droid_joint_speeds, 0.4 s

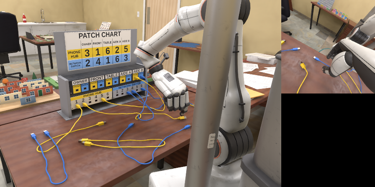R joints -14 6 114 -56 117 135, 412 -13 100, 9 -18 -98, -89 -46 0, 22, tips 21 36 176, 22 98 178, 9 61 105, -14 57 94, -30 55 84. Torso joints 330. Base. Camera -389 388 508, 90 -26 -36, -27 -96 2

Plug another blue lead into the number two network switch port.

[-0.64, 0.18, -0.26, -0.11, 0.03, -0.21, 0.84, 0.000, 0.000, 0.000, 0.000, 0.000, 0.000, 0.000, 0.000, 0.000, 0.000, 0.000, 0.000, 0.000, 0.000, 0.000, 0.000, 0.000, 0.000, 0.000]
